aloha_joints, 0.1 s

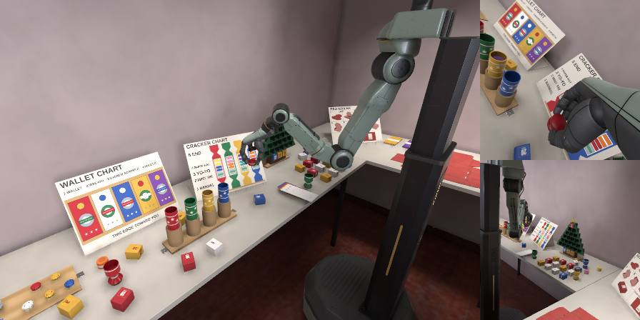R joints -46 16 117 -15 -99 18, 481 366 232, 0 -1 -100, 93 36 -1, 30, tips 20 30 149, 31 80 150, 8 80 150, -13 51 67. Torso joints 699. Base. Camera -250 1145 727, 66 -63 -42, -70 -72 -2
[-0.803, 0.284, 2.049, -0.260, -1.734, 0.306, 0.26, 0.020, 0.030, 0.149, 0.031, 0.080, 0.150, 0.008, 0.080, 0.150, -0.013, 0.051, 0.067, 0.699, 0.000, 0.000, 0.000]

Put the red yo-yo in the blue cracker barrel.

[-0.869, 0.360, 1.919, -0.270, -1.678, 0.341, 0.13, 0.021, 0.041, 0.147, 0.031, 0.075, 0.149, 0.008, 0.076, 0.148, -0.013, 0.050, 0.068, 0.699, 0.000, 0.000, 0.000]
